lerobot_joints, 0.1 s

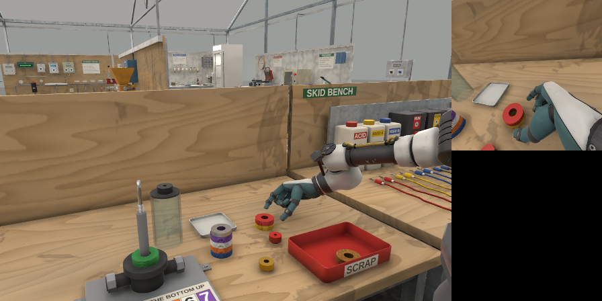R joints 3 54 57 111 -33 -7, 445 -583 21, 48 56 -67, 76 -65 0, 45, tips 15 6 125, 15 88 126, 6 44 74, -10 40 66, -21 39 60. Torso joints 413. Base. Camera 227 232 413, 41 -88 -24, -91 -41 -1
{"j1.pos": 3.5, "j2.pos": 53.9, "j3.pos": 56.8, "j4.pos": 111.2, "j5.pos": -32.8, "j6.pos": -6.5, "grip.pos": 47, "thumb_x.pos": 15.0, "thumb_y.pos": 5.9, "thumb_z.pos": 124.6, "index_x.pos": 14.8, "index_y.pos": 87.9, "index_z.pos": 125.6, "middle_x.pos": 6.3, "middle_y.pos": 43.7, "middle_z.pos": 74.1, "ring_x.pos": -10.1, "ring_y.pos": 39.8, "ring_z.pos": 66.2, "little_x.pos": -21.2, "little_y.pos": 39.1, "little_z.pos": 59.5, "t1.pos": 412.8, "forward.pos": 0.0, "left.pos": 0.0, "turn_left.pos": 0.0}

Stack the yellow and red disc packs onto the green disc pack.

{"j1.pos": 4.2, "j2.pos": 52.9, "j3.pos": 56.6, "j4.pos": 109.6, "j5.pos": -32.6, "j6.pos": -6.1, "grip.pos": 47, "thumb_x.pos": 14.9, "thumb_y.pos": 5.8, "thumb_z.pos": 124.5, "index_x.pos": 14.9, "index_y.pos": 88.1, "index_z.pos": 125.6, "middle_x.pos": 6.3, "middle_y.pos": 43.7, "middle_z.pos": 74.2, "ring_x.pos": -10.3, "ring_y.pos": 40.5, "ring_z.pos": 65.3, "little_x.pos": -21.6, "little_y.pos": 39.1, "little_z.pos": 58.8, "t1.pos": 412.8, "forward.pos": 0.1, "left.pos": 0.0, "turn_left.pos": 0.0}
